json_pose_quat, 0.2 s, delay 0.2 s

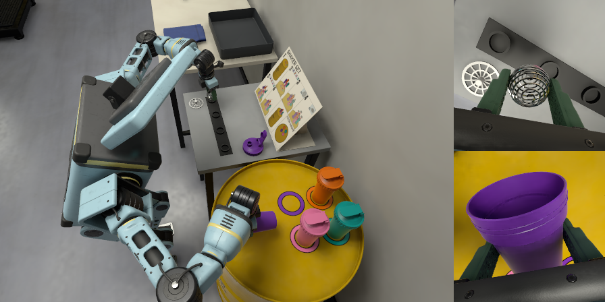R 452 -320 101, 10 3 -99, 3 100 4, 74. L 451 359 108, 13 3 -99, 30 -95 1, 48. Base. Camera 289 -697 1078, 13 58 -80, 98 -21 1
{"right": {"position": [0.452, -0.320, 0.101], "rotation": [0.048, 0.016, 0.999, 0.018], "gripper": 0.074}, "left": {"position": [0.451, 0.359, 0.108], "rotation": [0.006, -0.986, -0.152, -0.067], "gripper": 0.048}, "base": [0.000, 0.000, 0.000]}

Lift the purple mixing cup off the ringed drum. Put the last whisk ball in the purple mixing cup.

{"right": {"position": [0.471, -0.205, 0.134], "rotation": [-0.046, 0.147, 0.984, 0.093], "gripper": 0.064}, "left": {"position": [0.437, 0.250, 0.165], "rotation": [-0.004, -0.982, -0.016, -0.191], "gripper": 0.039}}
